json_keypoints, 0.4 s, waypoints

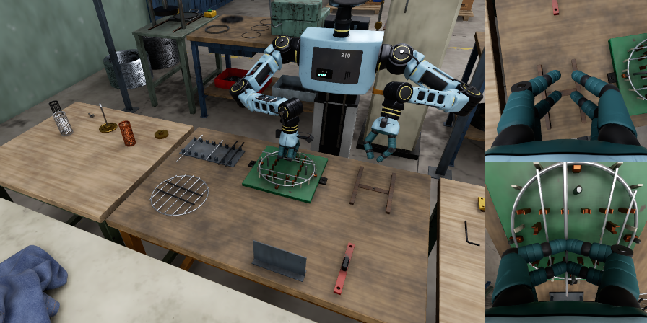R 464 -94 63, 0 0 -100, 100 -5 0, 0, tips 19 -5 109, 19 6 108, -19 6 108, -19 -6 109. L 491 214 165, 51 -12 -85, -22 -98 0, 14, tips 19 15 131, 19 -15 131, -19 -15 131, -19 15 131. Base. Camera 1482 167 871, -72 -32 -61, -37 93 -6
{"right": {"points": [463.1, -94.1, 182.6, 453.6, -93.3, 62.6, 473.6, -94.3, 62.7], "thumb": [18.6, -5.4, 108.6], "index": [18.6, 5.7, 108.4], "middle": [-18.6, 6.4, 108.4], "ring": [-18.6, -5.7, 108.6]}, "left": {"points": [429.9, 228.3, 266.9, 487.6, 197.5, 164.9, 495.2, 231.0, 164.8], "thumb": [18.6, 15.2, 130.7], "index": [18.6, -15.3, 131.1], "middle": [-18.6, -15.2, 131.3], "ring": [-18.6, 15.2, 131.0]}, "base": [0.0, 0.0, 0.000]}

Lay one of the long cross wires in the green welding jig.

{"right": {"points": [462.1, -92.4, 158.3, 452.7, -93.2, 38.2, 472.6, -94.2, 38.3], "thumb": [18.6, -3.8, 107.0], "index": [18.6, 2.8, 106.8], "middle": [-18.6, 3.8, 106.7], "ring": [-18.6, -2.5, 106.9]}, "left": {"points": [429.8, 228.3, 266.9, 487.6, 197.7, 164.9, 495.1, 230.9, 164.8], "thumb": [18.6, 15.6, 130.7], "index": [18.6, -15.0, 131.0], "middle": [-18.6, -15.1, 131.4], "ring": [-18.6, 14.6, 130.9]}, "base": [0.0, 0.1, 0.000]}
